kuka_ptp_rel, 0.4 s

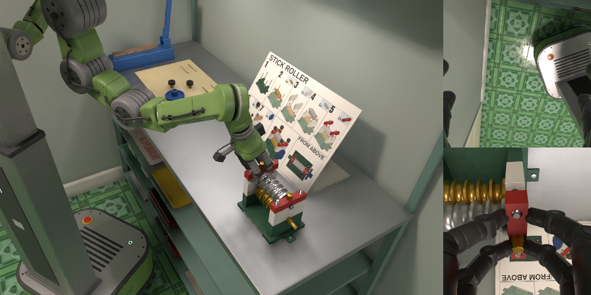R joints 92 -3 58 64 149 136 -14, 151 -678 148, 33 -18 -93, 51 86 1, 13, tips 18 -14 145, 18 15 145, -18 12 146, -18 -11 145. L joints 10 -37 92 63 74 -164 132, 418 256 162, 0 0 -100, -38 -92 0, 126, tips 18 74 147, 18 -74 147, -18 -74 147, -18 74 147. Torso joints 717. Base. Camera -535 -936 809, 68 36 -63, 48 -88 2

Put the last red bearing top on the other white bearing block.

R: PTP_REL {A1 -0.02, A2 0.02, A3 -1.14, A4 0.27, A5 0.91, A6 -1.45, A7 0.71}
R: GRIP(0.0)
